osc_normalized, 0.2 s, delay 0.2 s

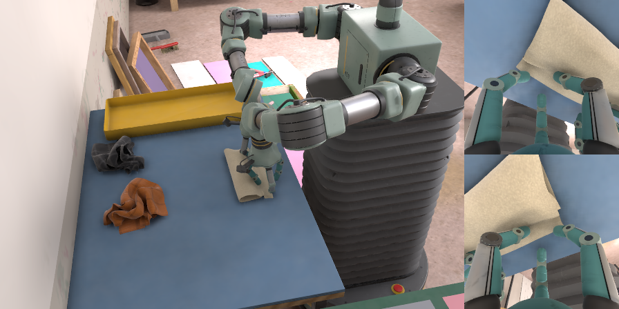R 390 -16 20, -11 0 -99, -85 -53 9, 45, tips 0 -30 146, 27 15 146, -26 15 146. L 391 128 20, -10 0 -99, 88 -46 -9, 45, tips 0 30 147, 26 -15 146, -26 -15 146. Base. Camera 619 1151 961, -10 -78 -62, -98 16 -5

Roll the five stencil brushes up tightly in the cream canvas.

[0.001, 0.001, 0.036, 0.000, 0.000, 0.000, 0.21, 0.000, -0.048, -0.001, 0.038, 0.023, -0.003, -0.039, 0.021, -0.001, -0.001, 0.007, 0.036, 0.000, 0.000, 0.000, 0.33, 0.000, 0.010, 0.000, 0.012, -0.006, 0.000, -0.009, -0.003, -0.001, 0.000, 0.000, 0.000]
